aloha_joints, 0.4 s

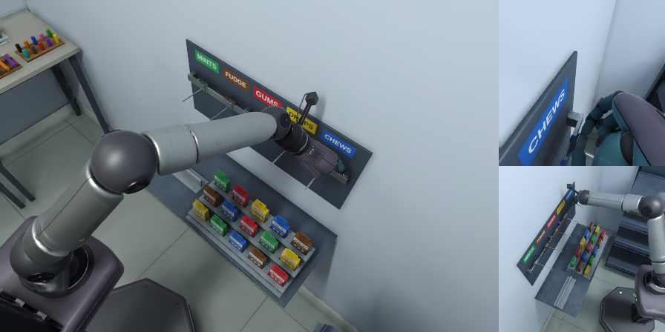R joints 50 42 23 72 116 -43 -64, 583 -470 390, 48 -13 -87, -26 -97 0, 11, tips 17 29 107, 17 64 108, 7 45 63, -11 43 56, -22 42 51. Torso joints 792. Base. Camera 6 -471 1144, 52 20 -83, 42 -91 4
[0.881, 0.726, 0.397, 1.263, 2.033, -0.753, -1.110, 0.11, 0.017, 0.029, 0.107, 0.017, 0.064, 0.108, 0.007, 0.045, 0.063, -0.011, 0.043, 0.056, -0.022, 0.042, 0.051, 0.792, 0.000, 0.000, 0.000]

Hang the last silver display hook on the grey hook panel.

[0.869, 0.746, 0.386, 1.261, 2.016, -0.743, -1.086, 0.00, 0.017, 0.034, 0.104, 0.019, 0.057, 0.106, 0.007, 0.045, 0.063, -0.011, 0.043, 0.056, -0.022, 0.042, 0.050, 0.792, 0.000, 0.000, 0.000]
